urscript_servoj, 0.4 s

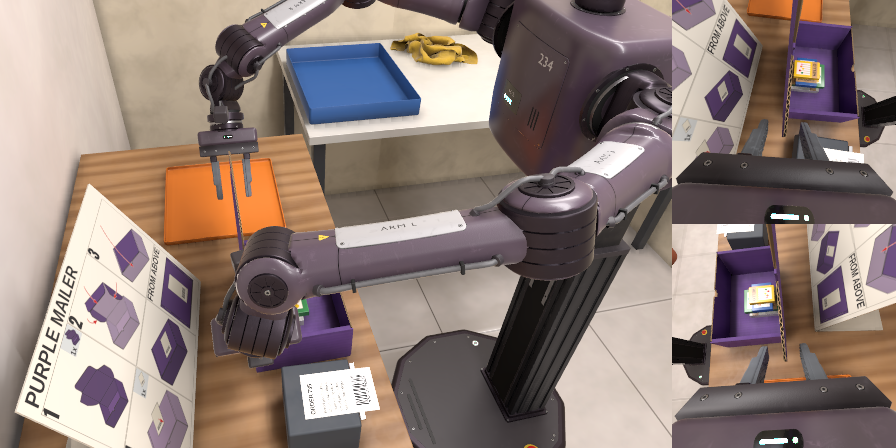R joints 101 29 -122 63 -41 45 -128, 638 -125 168, 1 56 -83, 100 -1 0, 44. L joints 94 34 -109 48 -66 46 -158, 638 231 167, 1 -56 -83, -100 -1 -1, 44. Torso joints 813. Base. Camera 654 729 816, -19 -73 -65, -97 23 3
servoj([1.7568, 0.5020, -2.1356, 1.1024, -0.7161, 0.7880, -2.2352]) # right
rq_move(153) # right
servoj([1.6321, 0.5900, -1.9058, 0.8395, -1.1458, 0.7955, -2.7511]) # left
rq_move(152) # left
set_torso([0.813])
set_base([0.000, 0.000, 0.0000])

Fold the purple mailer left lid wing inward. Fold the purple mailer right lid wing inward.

servoj([1.7558, 0.4997, -2.1363, 1.0987, -0.7159, 0.7897, -2.2355]) # right
rq_move(179) # right
servoj([1.6319, 0.5952, -1.9008, 0.8483, -1.1437, 0.7869, -2.7490]) # left
rq_move(167) # left
set_base([0.000, 0.000, 0.0004])
